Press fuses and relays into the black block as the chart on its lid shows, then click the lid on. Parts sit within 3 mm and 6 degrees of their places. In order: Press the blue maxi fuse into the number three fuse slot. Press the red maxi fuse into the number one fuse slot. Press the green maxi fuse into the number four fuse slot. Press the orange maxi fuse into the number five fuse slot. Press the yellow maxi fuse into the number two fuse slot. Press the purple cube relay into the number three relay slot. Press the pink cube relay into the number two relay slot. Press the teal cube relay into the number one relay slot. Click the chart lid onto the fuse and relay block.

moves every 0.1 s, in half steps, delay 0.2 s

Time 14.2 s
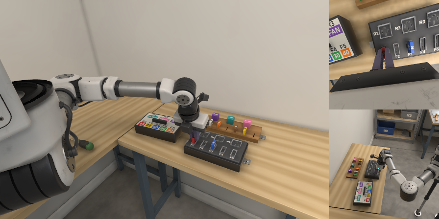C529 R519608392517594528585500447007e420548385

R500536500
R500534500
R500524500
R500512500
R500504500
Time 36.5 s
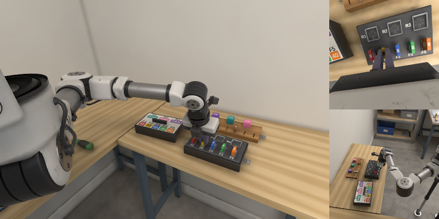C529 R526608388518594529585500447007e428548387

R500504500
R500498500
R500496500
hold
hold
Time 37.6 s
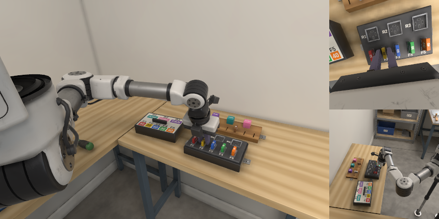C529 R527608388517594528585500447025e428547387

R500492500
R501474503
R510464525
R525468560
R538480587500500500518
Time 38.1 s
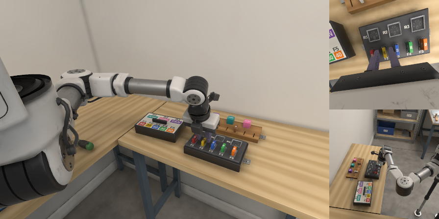C529 R527604388517594528585500447026e428545387

R544492597
R544500602
R544500602503500499500
R546500603
R546502603
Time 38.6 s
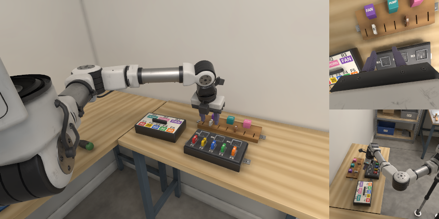C529 R537600413517595528585500447044e436543388

R541508595
R534514583
R525522560
R515526532503500499500
R506522510
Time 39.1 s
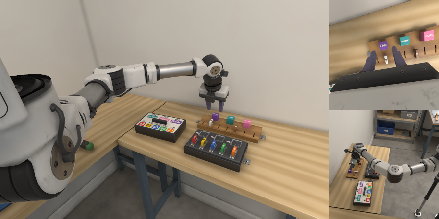C529 R548602437517594528585500447044e452545389

R501510503
hold
hold
hold
R500514500
R500528500
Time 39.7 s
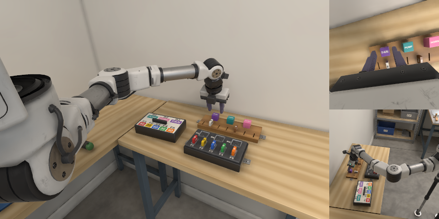C529 R549606440518594529585501447044e456547388

R501534498
R501530498501500498460e500526500
R500520500501500498460e496520500
R497512501500500500460
hold
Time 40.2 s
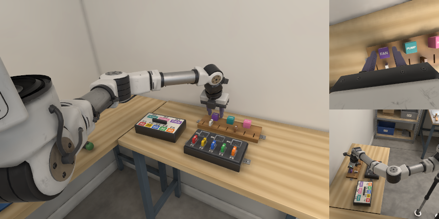C529 R549612439518594529585500447044e456551388

R500500500500500500460
R502502501500500500471
hold
R500502500
hold
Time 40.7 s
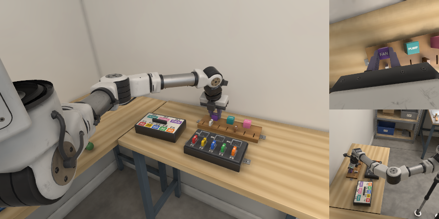C529 R549614440518594529585500447027e456552388

hold
R500486500
R501468498
R501442489
R503426477
R506430449
R511446418
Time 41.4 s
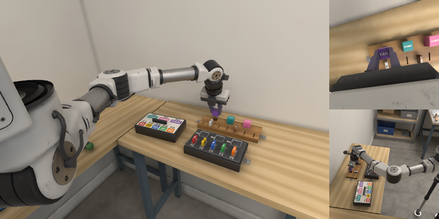C529 R549605438518594529585500447027e455548389

R513470401
R512490394
R514500390
R514502390
R513502392
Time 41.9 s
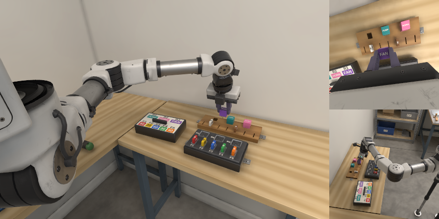C529 R552595414518594530585501447027e452541389

R511504400
R511514418
R509524439
R504528466
R502524488
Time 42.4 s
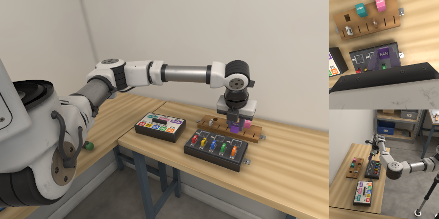C529 R555597389518594530585501447027e456540388

R501516498
R500506500500502500500
hold
hold
hold
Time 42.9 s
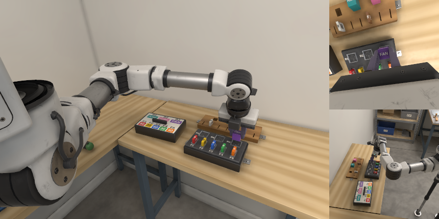C529 R556601386518594529584501446027e457543388

R500508500
R500518500
R500526500
R500528500
R501528498
R500532500
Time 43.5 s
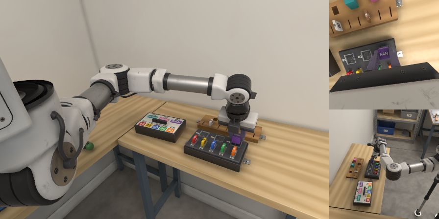C529 R556605386518594529584500446027e457544388

R500540500
R500546500497500501500
R500542500
R499540502
R499528502
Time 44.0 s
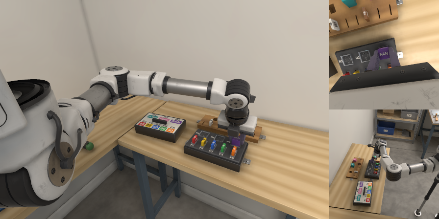C529 R556608386520593530584500446027e457546388

R500514500
R500504500
R500498500
R500496500
hold
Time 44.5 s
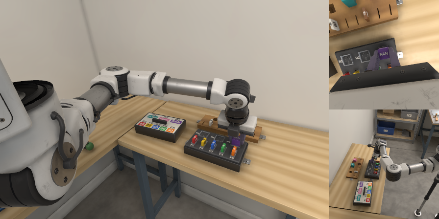C529 R556608386519593530584500446027e457546388

hold
R500496500499500502517
hold
hold
hold
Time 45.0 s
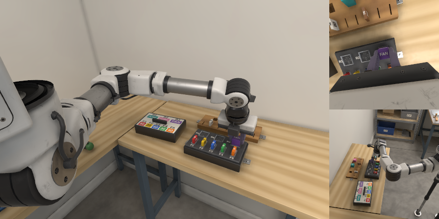C529 R556608386519594529584500446027e457546388

hold
hold
R500492500
R501474503
R512462520
R531464550
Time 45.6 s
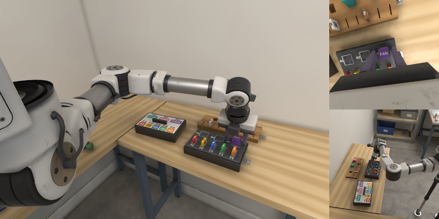C529 R556606386518594529584500446044e457545388

R548478572
R557494586
R560504589
R559508591
R555512585503500499500
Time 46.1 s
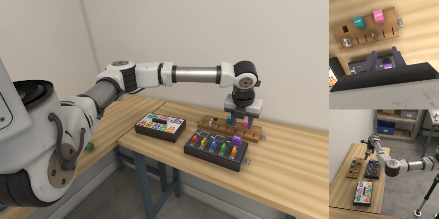C529 R565599400518594528584500446044e465542387

R546520571
R532526551
R516528526
R506522510
R501512503
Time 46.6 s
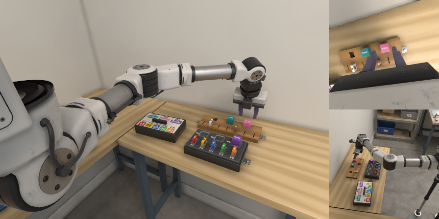C529 R578603420518594529584500446044e480545383

hold
hold
hold
R501514498
R501526498
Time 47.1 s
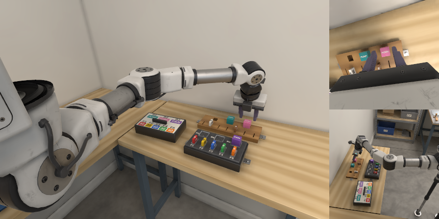C529 R579606421518594529584500446044e481547382

R501532498
R500528500500500500460
R500520500500500500460
R500512500500500500460
R500504500500500500466
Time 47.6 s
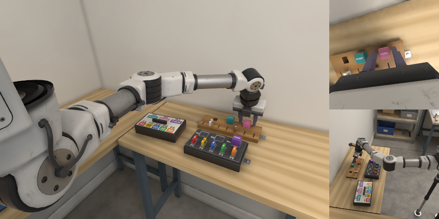C529 R579613421518594529584500446041e481550382

hold
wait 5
R500490500
R501474498
R497450496
R488434492
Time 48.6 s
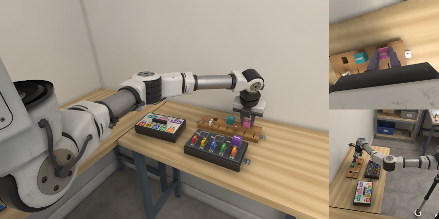C529 R579612421518594529584500446027e481550382

R468430479
R449438464
R433460452
R424480443e418492519
R418494440
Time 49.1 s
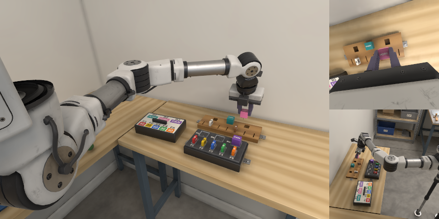C529 R571596415518594530584500446027e473542385

R418500440
R422502442
R430506448
R445518458
R461528471
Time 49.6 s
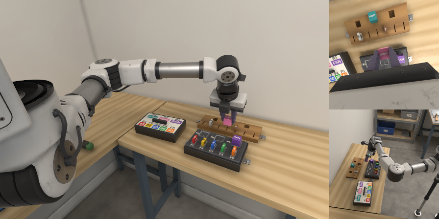C529 R550595399518594530584501446027e451540389

R480528483497500501500
R494522495
R500514500
hold
R500500500
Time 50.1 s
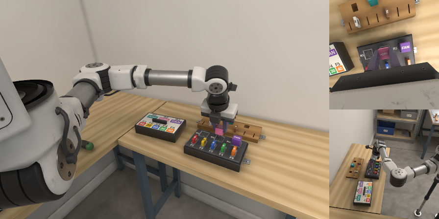C529 R543601394518594529584500446027e443542389

hold
R500500500
R500510500
R501520498
R501526498
R500528500
R498528499
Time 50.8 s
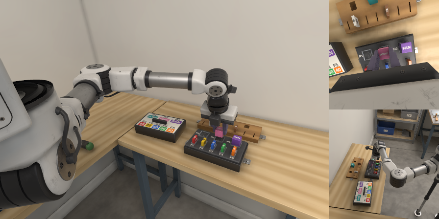C529 R543603394518594529584500446027e443544389

R500532500
R500540500
R500542500
R501542498
R500540500
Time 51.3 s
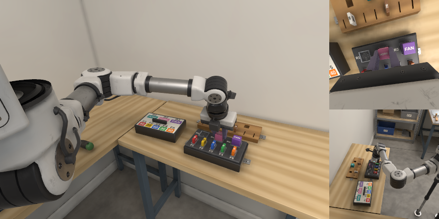C529 R543608394519594530584500446027e443546389

R500528500
R500514500
R500504500
R500498500
R501496498
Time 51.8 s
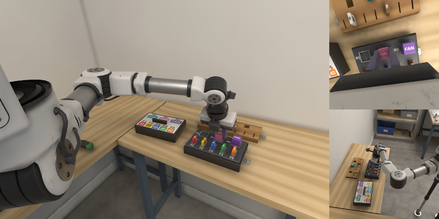C529 R543608394519593530584500446027e443546389

hold
hold
R501496498500498500517
hold
hold
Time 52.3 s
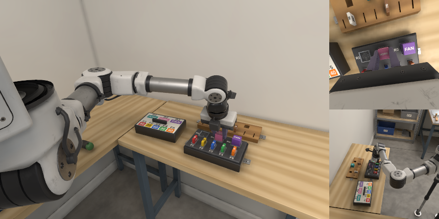C529 R543608394518594529585500447027e443546389

R498498499
hold
hold
R499492502
R501474503
R512464520
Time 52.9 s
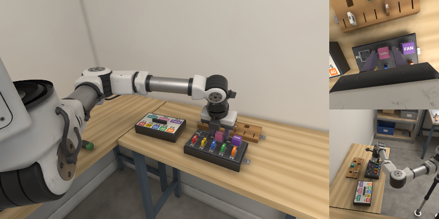C529 R543607394518594529585500447044e443546389

R531468550
R545478578
R552494590
R554504591
R554508591
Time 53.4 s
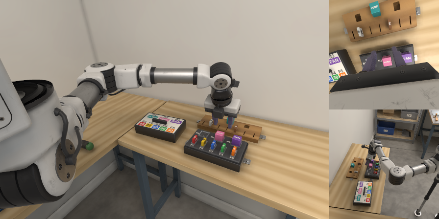C529 R548600404518594529585500447044e448542389

R550512587
R544518572
R531524550
R516528526503502499500
R505522512
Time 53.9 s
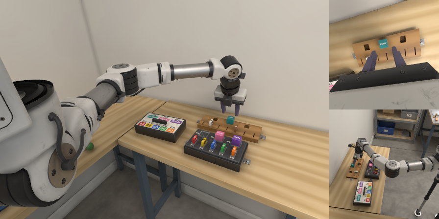C529 R562602426518594528585500447044e464545387

hold
R500504500
hold
hold
R499512502
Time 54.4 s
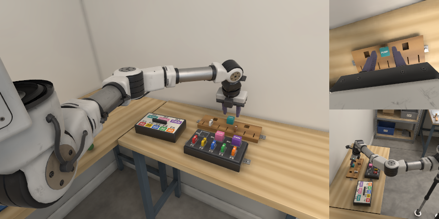C529 R564606430518594529584500446044e467547386

R497526501
R500532500
R500530500500500500460
R500520500500500500460
R500512500500500500460
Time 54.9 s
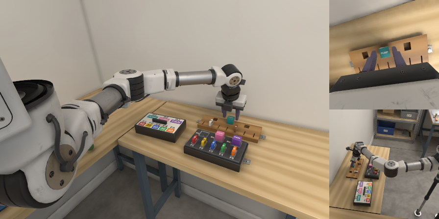C529 R564611430518594529584500446044e467549386

hold
R501502498500500500471
hold
hold
R500502500
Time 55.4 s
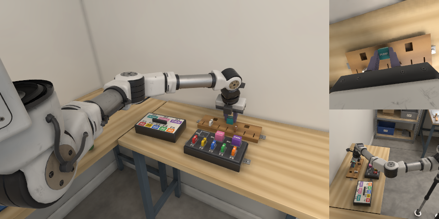C529 R564614430518594529585500447027e468551386

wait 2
R500486500
R498466499
R492438494
R481422485
R455428465
R433448447
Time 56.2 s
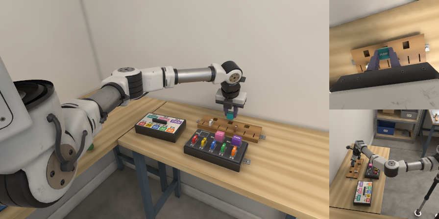C529 R563605429518594529584500446027e466547387

R419470435e410486508
R413488428497498501500
R413500428
R418506433
R432516445
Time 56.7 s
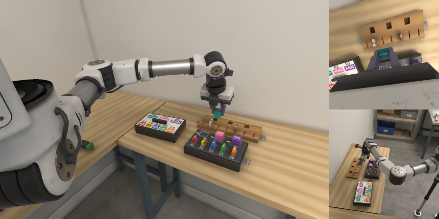C529 R543595414518594530585500447027e445540389

R450526458
R472530476
R489526490
R499516497
R500506500
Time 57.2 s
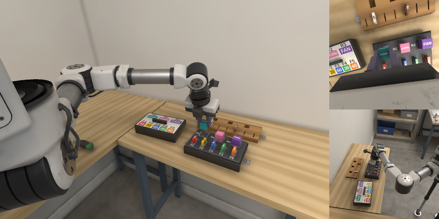C529 R529600403518594529585500447027e429542387

hold
hold
R500510500
R500520500499502502500
R500526500
R500528500500500500500
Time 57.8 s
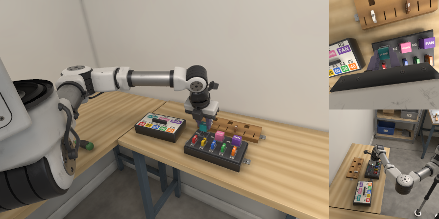C529 R529602403518594529585500447027e429543387

R500530500
R500532500
R500540500
R500548500
R500542500
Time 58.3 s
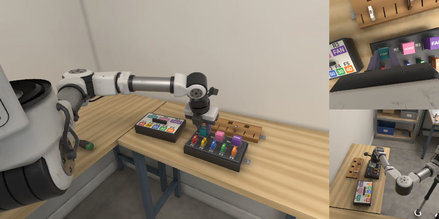C529 R529607403518594530585501447027e429546387

R500540500
R500528500
R500514500
R500504500
R500498500
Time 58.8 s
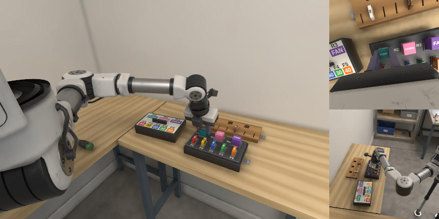C529 R529608403519593530585500447027e429547387

R500496500
hold
hold
R500496500499500502517
hold
